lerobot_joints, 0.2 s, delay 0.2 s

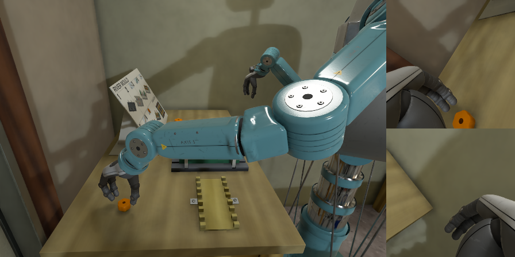R joints 15 7 -11 124 -24 -110 45, 429 -276 148, 1 -1 -100, 69 -73 1, 47, tips 15 15 124, 21 78 125, 4 78 126. L joints 38 55 -40 60 65 -39 0, 539 520 41, 0 0 -100, -100 -9 0, 43, tips 16 -18 124, 21 -76 125, 4 -76 125. Torso joints 383. Base. Camera 186 809 431, 42 -81 -41, -88 -47 2
{"right_j1.pos": 14.9, "right_j2.pos": 6.8, "right_j3.pos": -10.8, "right_j4.pos": 124.0, "right_j5.pos": -24.0, "right_j6.pos": -110.1, "right_j7.pos": 44.6, "right_grip.pos": 49, "right_thumb_x.pos": 15.0, "right_thumb_y.pos": 15.5, "right_thumb_z.pos": 124.0, "right_index_x.pos": 21.3, "right_index_y.pos": 78.0, "right_index_z.pos": 125.4, "right_middle_x.pos": 3.9, "right_middle_y.pos": 77.7, "right_middle_z.pos": 125.7, "left_j1.pos": 38.3, "left_j2.pos": 54.6, "left_j3.pos": -40.3, "left_j4.pos": 59.7, "left_j5.pos": 65.0, "left_j6.pos": -38.7, "left_j7.pos": -0.2, "left_grip.pos": 45, "left_thumb_x.pos": 15.5, "left_thumb_y.pos": -17.6, "left_thumb_z.pos": 124.1, "left_index_x.pos": 21.4, "left_index_y.pos": -76.3, "left_index_z.pos": 125.3, "left_middle_x.pos": 4.4, "left_middle_y.pos": -75.9, "left_middle_z.pos": 125.1, "t1.pos": 383.5, "forward.pos": 0.0, "left.pos": 0.0, "turn_left.pos": 0.0}

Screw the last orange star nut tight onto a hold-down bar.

{"right_j1.pos": 14.9, "right_j2.pos": 6.8, "right_j3.pos": -10.8, "right_j4.pos": 124.0, "right_j5.pos": -24.0, "right_j6.pos": -110.1, "right_j7.pos": 44.6, "right_grip.pos": 50, "right_thumb_x.pos": 14.5, "right_thumb_y.pos": 15.4, "right_thumb_z.pos": 124.0, "right_index_x.pos": 20.7, "right_index_y.pos": 78.2, "right_index_z.pos": 125.3, "right_middle_x.pos": 3.8, "right_middle_y.pos": 77.8, "right_middle_z.pos": 125.6, "left_j1.pos": 38.4, "left_j2.pos": 51.8, "left_j3.pos": -40.3, "left_j4.pos": 54.8, "left_j5.pos": 66.1, "left_j6.pos": -36.4, "left_j7.pos": -4.0, "left_grip.pos": 33, "left_thumb_x.pos": 15.5, "left_thumb_y.pos": -22.6, "left_thumb_z.pos": 124.2, "left_index_x.pos": 21.4, "left_index_y.pos": -68.8, "left_index_z.pos": 125.3, "left_middle_x.pos": 4.4, "left_middle_y.pos": -69.0, "left_middle_z.pos": 125.1, "t1.pos": 383.5, "forward.pos": -0.1, "left.pos": -0.1, "turn_left.pos": 0.0}
